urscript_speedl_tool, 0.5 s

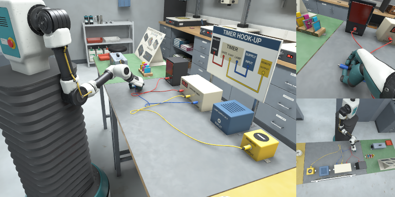R -74 568 1237, -13 90 43, 96 0 29, 6, tips 17 32 106, 18 62 108, 7 43 74, -10 40 66, -21 40 59. Base. Camera 567, 1 46 89, 100 -1 0

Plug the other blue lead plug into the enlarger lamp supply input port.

speedl(in_tool([-0.002, -0.001, 0.005, 0.00, 0.00, 0.00]), a=5)
rq_move(255)
set_thumb([0.002, 0.012, -0.007])
set_index([0.003, -0.019, -0.008])
set_middle([0.000, 0.000, 0.000])
set_ring([0.000, 0.000, -0.002])
set_little([0.000, 0.000, 0.000])
set_base([0.000, 0.000, 0.000])
